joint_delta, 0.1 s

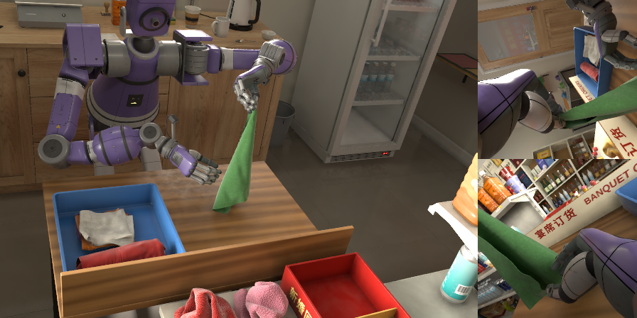R joints 72 23 -67 120 -4 -52 129, 491 144 109, 19 93 -32, 98 -20 0, 24, tips 15 28 124, 21 66 125, 4 66 126, -13 67 122. L joints 130 83 -72 124 110 -41 -78, 515 214 326, 89 -10 -44, 11 99 0, 0, tips 14 -41 125, 20 -51 126, 4 -47 125, -12 -47 121. Torso joints 339. Base. Camera 1634 -404 927, -75 41 -52, 39 91 16

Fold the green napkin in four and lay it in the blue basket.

R486473496486471487506501t500500500i500500500m500500500 L499500499500501501499500t503480492i499512495m501505497r500500500 B500500500
